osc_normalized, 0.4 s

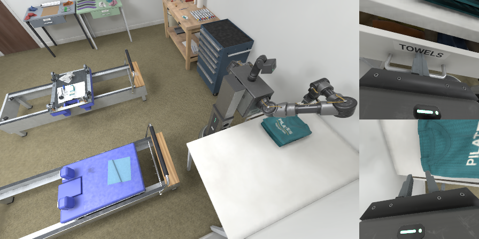R 499 -278 1042, 34 -1 -94, -93 -15 -33, 33. L 424 -72 737, 1 -88 -47, -100 -1 0, 0. Base. Camera -789 -669 2081, 17 52 -84, 94 -35 -2

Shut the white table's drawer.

[0.000, 0.000, 0.000, 0.000, 0.000, 0.000, 0.41, 0.001, -0.110, -0.004, 0.000, 0.000, 0.000, 1.00, 0.000, 0.000, 0.000]
